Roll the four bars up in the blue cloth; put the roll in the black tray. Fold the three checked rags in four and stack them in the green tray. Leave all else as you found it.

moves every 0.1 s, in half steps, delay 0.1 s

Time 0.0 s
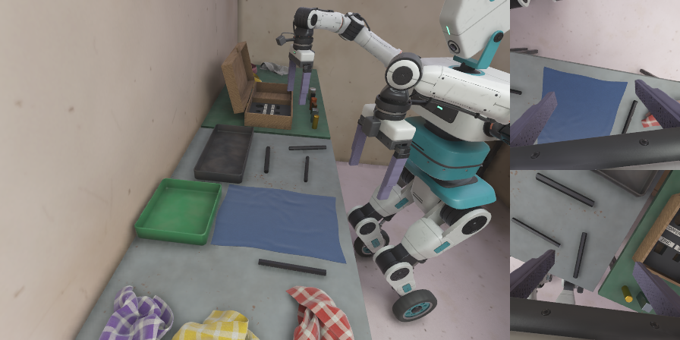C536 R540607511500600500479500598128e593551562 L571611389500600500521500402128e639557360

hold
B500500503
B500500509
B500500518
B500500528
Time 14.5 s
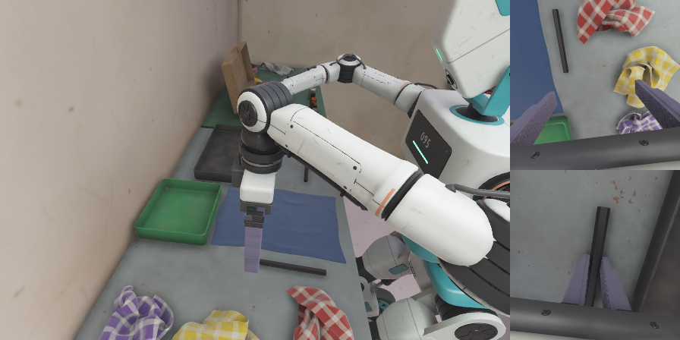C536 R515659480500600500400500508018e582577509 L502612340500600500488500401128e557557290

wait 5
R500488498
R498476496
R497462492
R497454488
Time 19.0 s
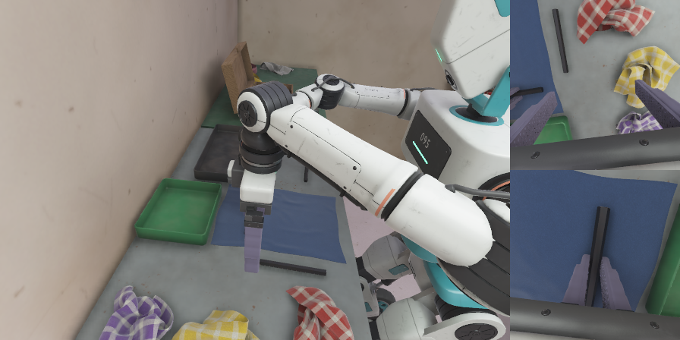C536 R500659405500600500401500510018e553580456 L502612340500600500488500401128e557557290

R500498500500500500512
hold
hold
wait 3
R500490500500500500503 L500502500500500500496
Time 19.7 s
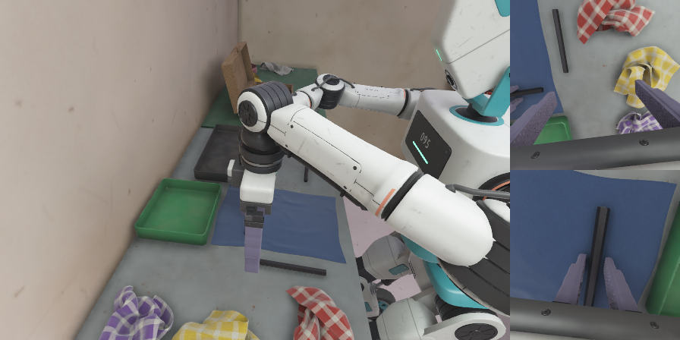C536 R500659405500600500401500510030e553580456 L502612340500600500488500401128e557557290

R500476500500500500507 L502504500500500500493
R500462500e504472500 L504506500
R500456500500500500504 L506508503500500500489
R500460500 L508510503
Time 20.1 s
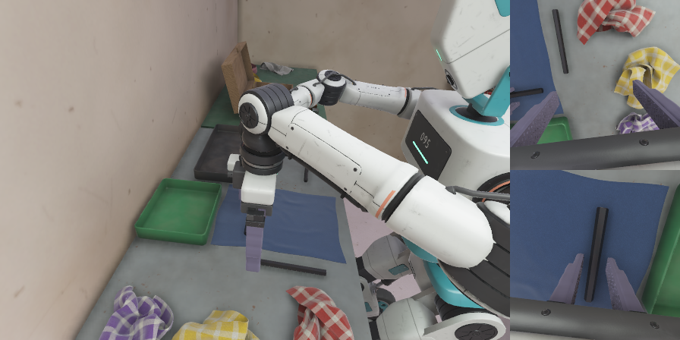C536 R499653405500600500401500511040e554577456 L502612340500600500488500401117e557557289

R502472500 L508512503500500500497
R503484506500502500500 L510514503
R507496511500506500500 L510514503500500500496
R512500521500508500500 L509514505
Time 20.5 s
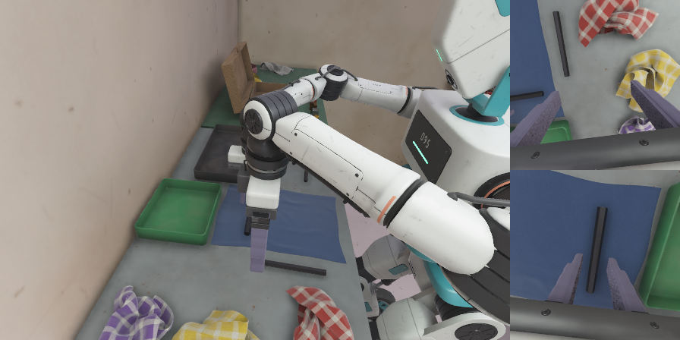C536 R500647406500600500401500512040e554573457 L504615340500600500488500401110e557558288

R517500530500512500500 L509514505500500500495
R524500541500516500500 L509516505
R529500547500518500503 L511516505500500500494
R532500556500522498500e521484563 L513520508
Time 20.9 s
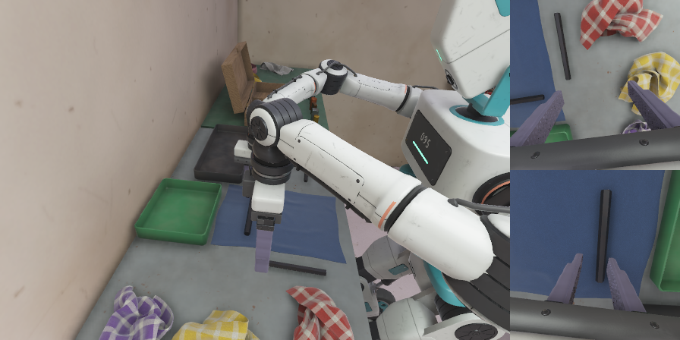C536 R504647413500600500402499522040e556572465 L506619341500600500488500401099e557559287

R537500563500524498500 L515522512500500500495
R541500569500526500500 L517524512
R544500575500530500500 L519524512500502500494
R547500580500532498500e544488575 L519528514
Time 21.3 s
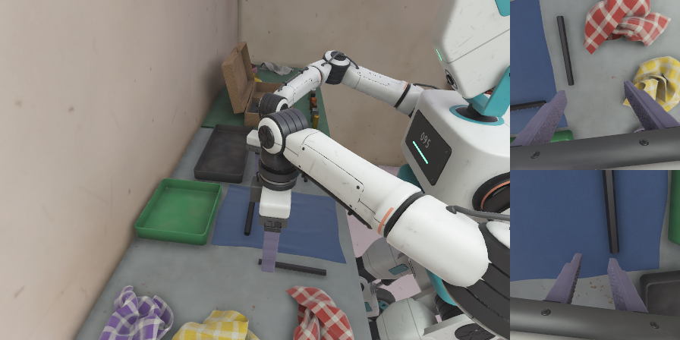C536 R513647427499600500408499540043e562569480 L510623344500600500488500401088e557561286

R549500584500532498500e550488574 L518530516500502498495
R551500586500532498500e558496577 L520530516
R553500588500534498503e562498573 L520530518500502500494
R555500589500534498500e569500570 L522530519
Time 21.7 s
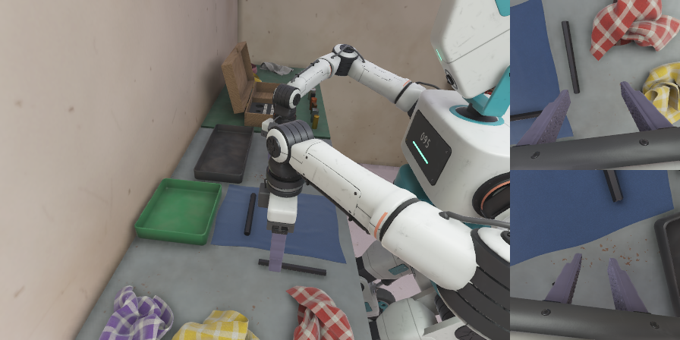C536 R523647445499600500421500561043e573567497 L514630347500600500486500401077e557562286

R553500588500534498500e575502567 L522530519500502500495
R552500590500536498500 L520530516
R552500590500534498500 L520530516500500500495
R553500588502534498500 L520530516
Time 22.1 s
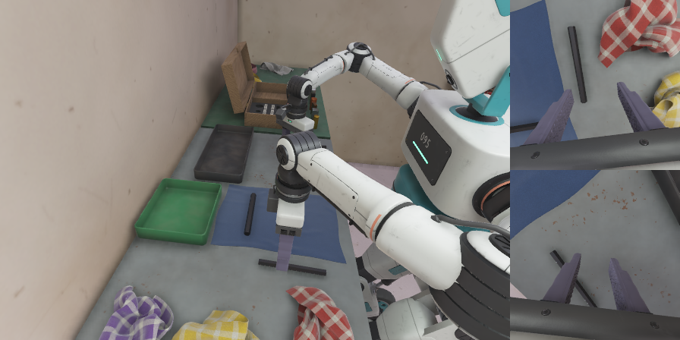C536 R535647465500600499440500580046e589568512 L518637351500600499485499401067e556564286

R551500584502532498500 L518528518502502500494
R547500580500530498500 L516526516
R544500577500530498500 L517524514500502500495e495500508
R542500571502528500500 L515522512
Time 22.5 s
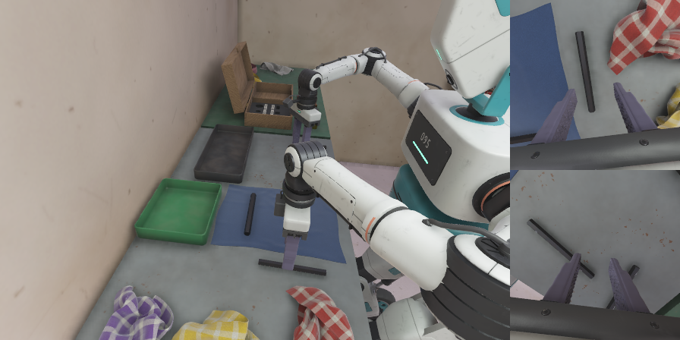C536 R546647483500600499460501592046e607574522 L522643355500600500485500401056e554566287

R539500565502526500503 L513518511500502500494
R534500558500522498500 L511516509
R530500554500520498500 L509512509500500500495
R525500543502516498500 L505508507
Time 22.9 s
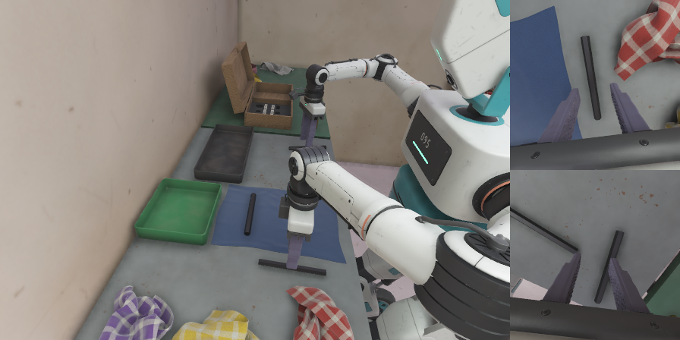C536 R554647497500600499478501598046e622580526 L525646357500600500484500401045e553566288

R520500534502514500500 L504504502
R513500524502510500500 L502502500
R508500515500506500500
R503500506
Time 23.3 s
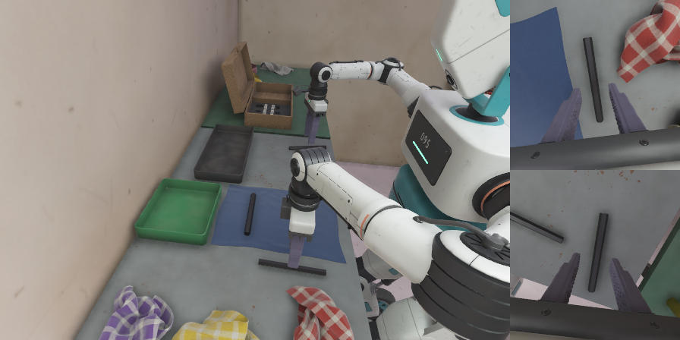C536 R558647503500600500487500599049e629584527 L526647358500600500484500401045e553567289

hold
hold
R500506500500500500497 L500508500500500500497
R500516500 L500516500500500500495
R500526500 L500526500
